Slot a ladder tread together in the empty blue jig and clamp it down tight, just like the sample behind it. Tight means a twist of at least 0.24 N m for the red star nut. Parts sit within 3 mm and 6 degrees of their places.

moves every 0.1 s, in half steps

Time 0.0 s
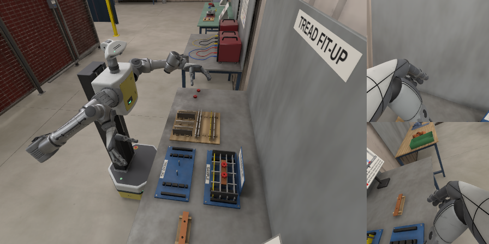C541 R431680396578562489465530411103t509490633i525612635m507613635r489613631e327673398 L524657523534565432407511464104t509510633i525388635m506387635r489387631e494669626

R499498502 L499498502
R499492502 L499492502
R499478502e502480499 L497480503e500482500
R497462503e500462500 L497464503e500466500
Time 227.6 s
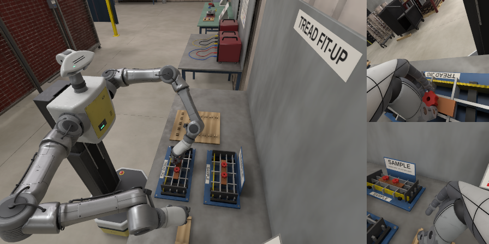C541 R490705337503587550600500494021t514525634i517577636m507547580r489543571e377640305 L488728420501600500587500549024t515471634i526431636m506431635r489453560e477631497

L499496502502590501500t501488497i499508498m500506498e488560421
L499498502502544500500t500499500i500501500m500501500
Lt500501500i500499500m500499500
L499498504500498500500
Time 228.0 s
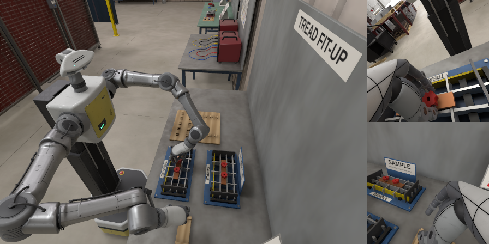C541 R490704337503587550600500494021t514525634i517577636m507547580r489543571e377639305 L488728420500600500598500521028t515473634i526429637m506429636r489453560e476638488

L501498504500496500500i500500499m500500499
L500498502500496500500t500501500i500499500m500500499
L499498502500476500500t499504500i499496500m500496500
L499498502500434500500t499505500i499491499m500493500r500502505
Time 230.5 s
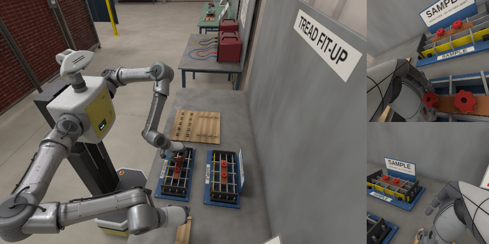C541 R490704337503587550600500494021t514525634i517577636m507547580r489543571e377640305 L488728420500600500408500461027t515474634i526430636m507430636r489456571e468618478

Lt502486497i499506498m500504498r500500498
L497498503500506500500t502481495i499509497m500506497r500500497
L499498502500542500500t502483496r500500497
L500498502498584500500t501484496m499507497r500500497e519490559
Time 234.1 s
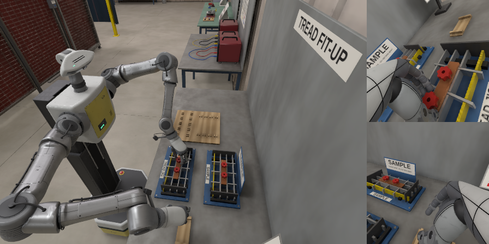C541 R490704337503587550600500494021t514525634i517577636m507547580r489543571e377640305 L488728420499600499427500569037t514476634i525423636m507422636r489456571e474614501

L497498503501390498500
L495500505503390497500
L497498503503390497500e472506398
L494498501503396497500t500499500i500503500m500502500
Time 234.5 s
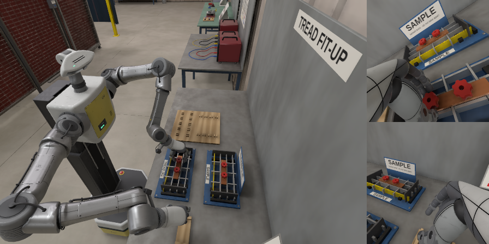C541 R490705337503587550600500494021t514525634i517577636m507547580r489543571e377640305 L488728420499600498401499484037t514476634i525423636m507423636r489456571e470615484

L492498502504428499500t500499500i500507500m500506500
L494498501504468499500i500507500e496520474
Li500507499m500506500
L499500504502498500500t500501500i500503499m500506500
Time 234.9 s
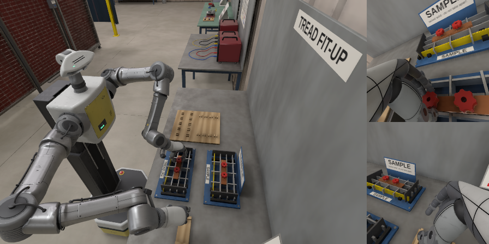C541 R490705337503587550600500494021t514525634i517577636m507547580r489543571e378640305 L488728420500600500408500462029t514475634i526430636m507430636r489456571e468618478

Lm500506500
Lm500503500
Lt501494499i500503499m500503498
L496498501t501486497i499507498m499506496r500500497
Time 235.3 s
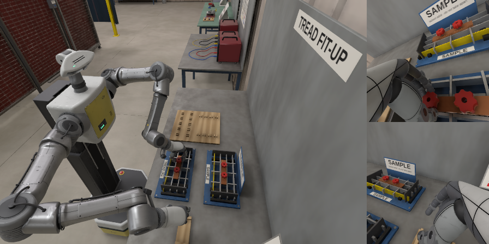C541 R490705337503587550600500494021t514525634i517577636m507547580r489543571e377640305 L488728420500600501408500462026t515473634i526431635m507432636r489456571e468618477

Lt502480495i498511497m499510495
L496498501498518500500t502473492i498515496m499514494r500500497
L498498500498560500500t503470489i497517494m500516493r500500497
L499496502500596500500t503469489i497518494m500517493r500500497e522490571
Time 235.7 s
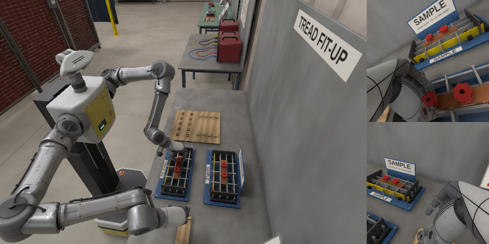C541 R490704337503587550600500494021t514525634i517577636m507547580r489543571e377640305 L488728420500600501401500490023t515471634i526432635m507432635r489456566e469618482

L499496502500610500500t503469489r500500497e524492585
L499498502498612500500t503469489r500499497e524502593
L497498503498612500500t503468488r500499497
L497498503498612500500t503468488r500499497e519520590
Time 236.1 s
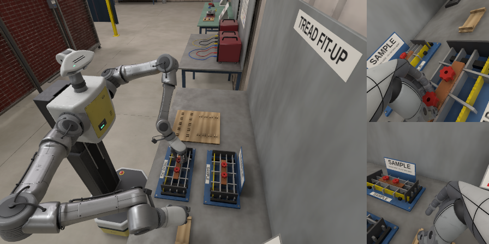C541 R490705337503587550600500494021t514525634i517577636m507547580r489543571e377640305 L488728420501600501425500567023t515471634i526432635m507432635r489455562e474617500

L497498503499612502500t503468488r500499498
L497498503499612502500t503468488
L497498503499612502500t502469488r500498499
L499498504499612502500t502468488
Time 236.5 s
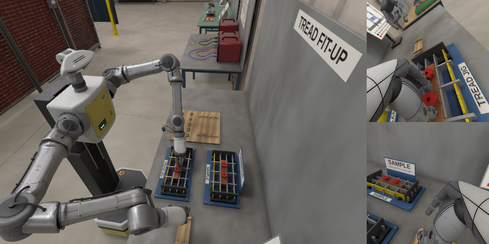C541 R490705337503587550600500494021t514525634i517577636m507547580r489543571e377640305 L488728420501600501499499600023t515471634i526432635m507432636r489453560e477620511

L499498504499612502500t502469488e508542475
L499498504499612502500t502469488
L499498504500610502500t502469488
L499498504502612501500t502469488i497518493
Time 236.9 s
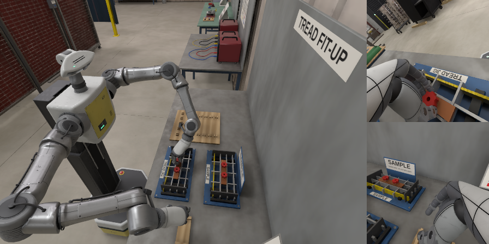C541 R490705337503587550600500494021t514525634i517577636m507547580r489543571e377640305 L488728420501600499574500567023t515470634i526432636m507432636r489453560e478629502

L499496502502612501500t502469489e491564399
L500496502502592501500t501481495i498511497m499511496
L501496504502548500500t500497499i500502499m500502499
Lt500501500i500499500m500499500
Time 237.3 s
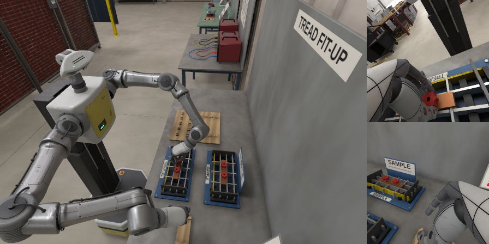C541 R490705337503587550600500494021t514525634i517577636m507547580r489543571e377640305 L487728420500600500598500521025t515472634i526430636m507431636r489453560e475637487

L501498504500498500500
L501498504500494500500
Lt500501500i500499500m500500499
L500498500500480498500t499504499i500496499m500497499
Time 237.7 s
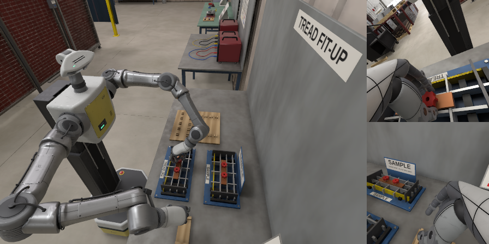C541 R490704337503587550600500494021t514525634i517577636m507547580r489543571e377640305 L488728421500600500597500522028t515472634i526429636m507428636r489453560e475637488

L500498500500442498500t499506500i499492500m500493499r500502504
L499498502500410500500t499504500i499492499m500493499r500501505
L499496502498398500500t500500501i500497500m500496500r500501506
L498494500498396499500m501500500r500501506
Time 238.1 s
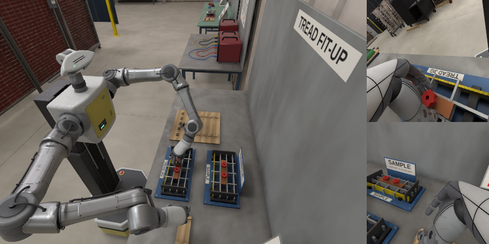C541 R490704337503587550600500494021t514525634i517577636m507547580r489543571e377640305 L488728421500600501564499577040t514477634i526421635m507421635r489455566e478632501

L498494500498394499500i500502500m500501500
L498496500496394499500i500501500m500501500r500502504
L498496500496396499500r500501502
L498496500498396499500
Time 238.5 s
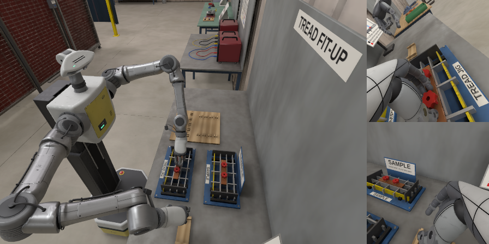C541 R490704337503587550600500494021t514525634i517577636m507547580r489543571e377640305 L488728420500600501493499600038t514476634i526423635m507422635r489457571e477623511

L499496502498394499500
L499496502498394499500
L499498502500396498500
L499498502501412498500t501497500i500502500m500503500e482476422
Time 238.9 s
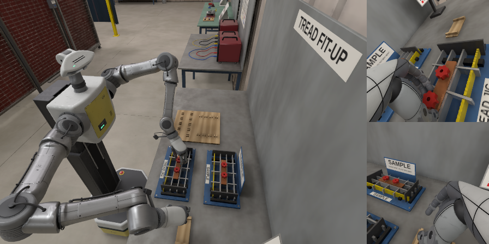C541 R490704337503587550600500494021t514525634i517577636m507547580r489543571e377640305 L488728420499600499426500568037t514476634i526423635m507423635r489456571e474615503

L499498502501446498500t501495500i500504500m500505500
L499498504501478498500t501495500i500504500m500505500
L499498504t501495500i500504500m500505500
Lt500501500i500504500m500505500
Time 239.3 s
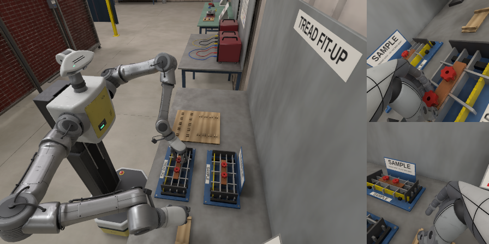C541 R490704337503587550600500494021t514525634i517577636m507547580r489543571e378640305 L488728420500600500416500555028t515472635i526428635m507428636r489456571e472613497

Li500504500m500501500
Lt501495499i500501500m500502499
Lt502481495i499507498m500508497r500500498
L497498503500502500500t503475493i498510497m499511496r500500497
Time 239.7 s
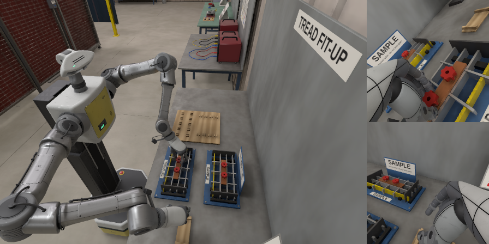C541 R490705337503587550600500494021t514525634i517577636m507547580r489543571e377640305 L488728420500600500416500555025t515471634i526429635m507430635r489456570e472613496

L498498500500532500500t502477493r500500497
L498498500500570500500t502476492i498511496m499511495r500500497e514518554
L498498500498592500500t502474491i499512496r500500497
L498498500498598500500t503471490i499514496m500512495r500500497
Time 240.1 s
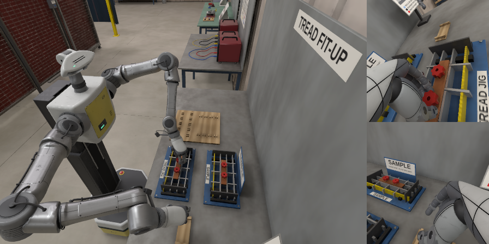C541 R490704337503587550600500494021t514525634i517577636m507547580r489543571e377640305 L488728420500600500455500589023t515470634i526430635m506431634r489456566e475616506

L498496500500598500500t503468488i498515495m500513494r500499497
L496498501500598502500t503467487r500499497
L496498501499600502500t503467487r500499497
L497498503499600502500t502468488i498516495e512556482
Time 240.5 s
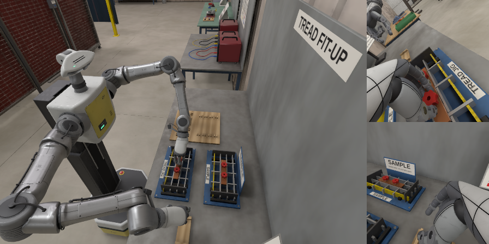C541 R490705337503587550600500494021t514525634i517577636m507547580r489543571e377640305 L488728420501600500527500596023t515469634i525429635m505432634r489455562e477624511

L497498503500598502500t502468488r500499498
L497498503500596502500t502468488
L495498503500598502500t502469488i498518494r500498499
L493498504500596500500t501470488m501512495
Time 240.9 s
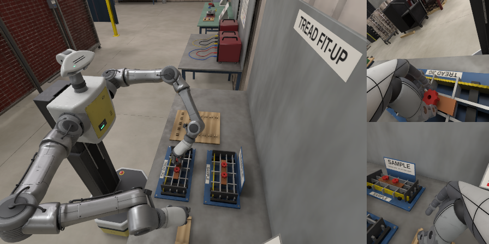C541 R490705337503587550600500494021t514525634i517577636m507547580r489543571e377640305 L488728420500600499584500555022t516468634i526428635m505432634r489453560e478634500

L493498506502566500500t501470488i498520493
L493498506502526501500t501470488
Lt501470488m500510496
Lt501470488m500509496
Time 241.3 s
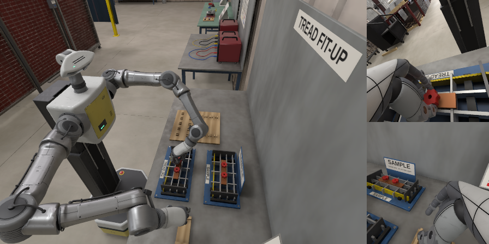C541 R490705337503587550600500494021t514525634i517577636m507547580r489543571e377639305 L488728419500600499593500537021t516468634i526428635m506434634r489453560e477637492

L492496510502502500500t501470488
L492496510502522500500t500470488
L494498510502546500500t500470488
L494498510502558500500t500470488
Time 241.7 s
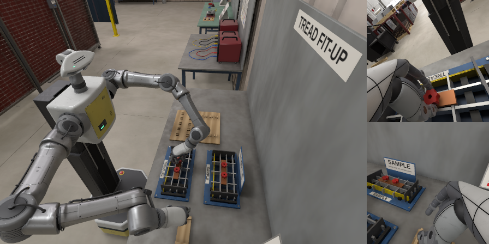C541 R490705337503587550600500494021t514525634i517577636m507547580r489543571e377639305 L488728419500600499599500516020t516468634i526427635m505435634r489453560e476639488

L495498512502560500500t500470488e484534444
L495498512502542500500t500470488m501507497e488530462
Lt500470488i497521493
Lt503469488i498517495m500508496
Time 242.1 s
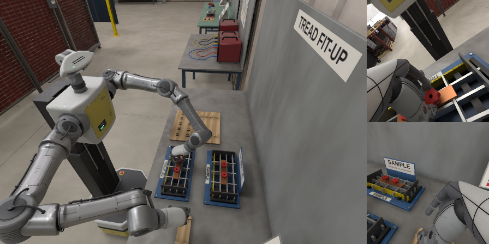C541 R490705336503586550600500494021t514525634i517577636m507547580r489543571e377640305 L488728418500600499600500493019t516467633i525427635m506438633r489453560e474643481

L498496517502502500500t503469488m500507496
Lt503469488
L497498505500500500500t503470488
Lt503470488
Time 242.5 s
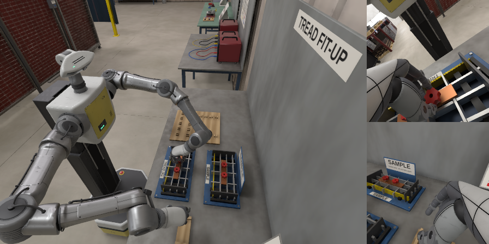C541 R490705337503587550600500494021t514525634i517577636m507547580r489543571e377640305 L488728418500600499600500492018t516466633i525427636m506438632r489453560e473644480

L496496507t503471487
Lt503470488
L497498503500500500500t503470488
Lt503471488i498518494
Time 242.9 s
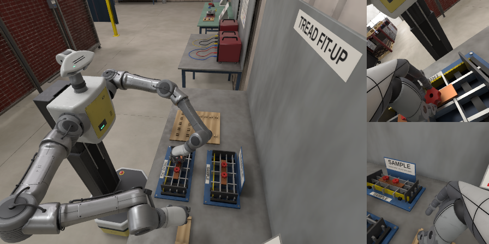C541 R490705337503587550600500494021t514525634i517577636m507547580r489543571e377640305 L488728418499600499600501492017t516466633i526427636m506439632r489453560e473644480

Lt503471488
Lt503471488m500504498
Lt503471488
L497498503500500500500t503471488
Lt503471488
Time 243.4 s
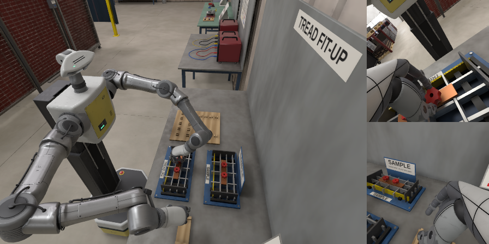C541 R490705337503587550600500494021t514525634i517577636m507547580r489543571e377640305 L488728418499600499600501492016t516465633i526426635m506439632r489453560e473645479

Lt503472488i498519494
Lt503472488
Lt502481494i498513497m500503499
Lt500496499i499503500m500501500
Lt500501500i499500500m500499500
Li500499500m500499500
Lt500500499m500498500
Li500499500m500498500
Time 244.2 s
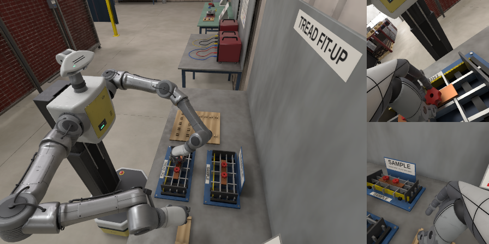C541 R490705337503587550600500494021t514525634i517577636m507547580r489543571e377640305 L488728418499600499600501492021t516468633i525425636m506438632r489453560e473645479

Lt500502499i500496499m500495500
Lt499508501i500493500m500487502r500502504
Lt498509501i500495500m501487503r500503507
Lt499506501i500499500r500503507
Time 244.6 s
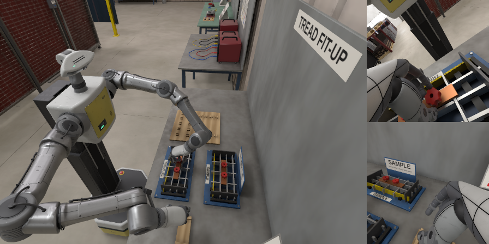C541 R490704337503587550600500494021t514525634i517577636m507547580r489543571e377640305 L488728418499600499600501492036t514475634i525419636m506426634r489455564e473645479

L497494505i500502499r500501506
L497484513501500498500i500503500r500500504
L500468523503498497500t500499500m500499500e506486517
L504446530502494501500i500502500e509480537
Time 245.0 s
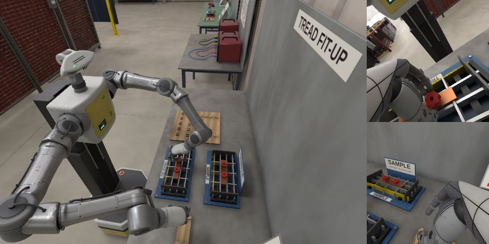C541 R490705337503587550600500494021t514525634i517577636m507547580r489543571e377640305 L488726419500600500600500492039t514477634i525421635m507423635r489456570e474641482

L510434541501486504500i500501500r500500501
L523442564501476506500
L530458585501470510500
L532472593501466510500
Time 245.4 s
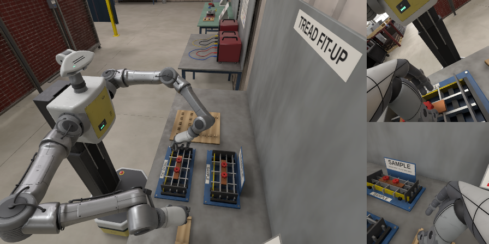C541 R490704337503587550600500494021t514525634i517577636m507547580r489543571e377640305 L493713432496600500600504508038t514476634i525422635m507422635r489456571e478634497

L534480594501464510500
L534482592501464510500
L532482593502464510500e501496576
L530482593502466510500e496494573
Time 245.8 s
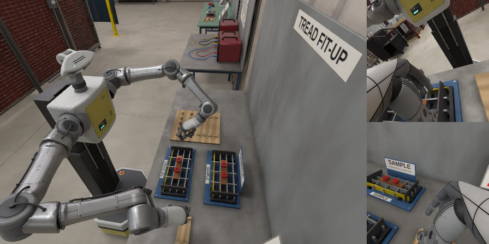C541 R490704337503587550600500494021t514525634i517577636m507547580r489543571e377640305 L500709452489599499593510535038t514476634i525422635m507422635r489456571e479632518

L532480593501466510500
L532482593502466510500
L532484593502466510500
L530484585502468508500
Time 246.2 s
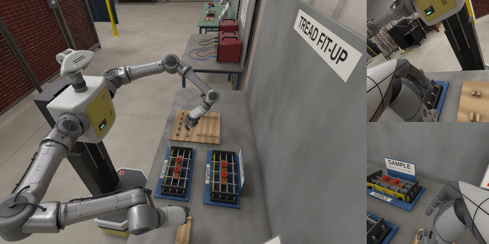C541 R490704337503587550600500494021t514525634i517577636m507547580r489543571e377640305 L508706471483598497580516557038t514476634i525422635m507422635r489456571e477631534

L525486572501472506500
L517488551501482504500
L508494531501490504500
L502496514
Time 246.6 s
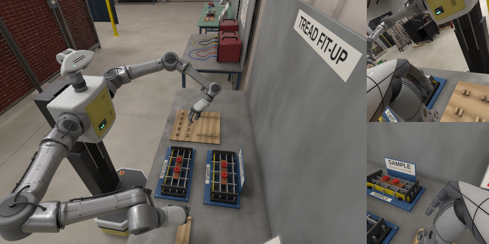C541 R490704337503587550600500494021t514525634i517577636m507547580r489543571e377640305 L512703482480598495570518569038t514476634i525422635m507422635r489456571e475632543

hold
L498498500
hold
hold
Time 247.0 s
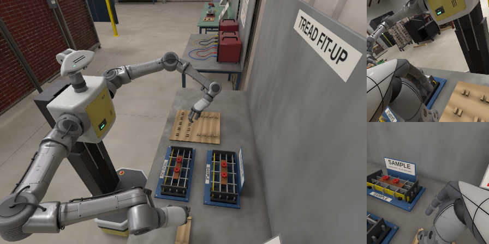C541 R490705337503587550600500494021t514525634i517577636m507547580r489543571e377640305 L512703483479598495570518569038t514476634i525422635m507422635r489456571e475632543

hold
hold
hold
hold
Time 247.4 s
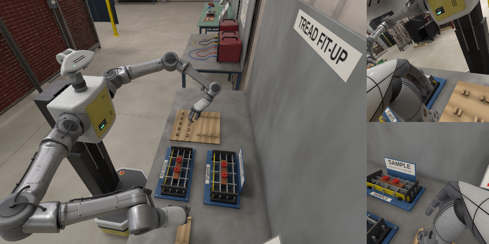C541 R490704337503587550600500494021t514525634i517577636m507547580r489543571e377640305 L512703483479598495570518569038t514476634i525422635m507422635r489456571e475632543

hold
hold
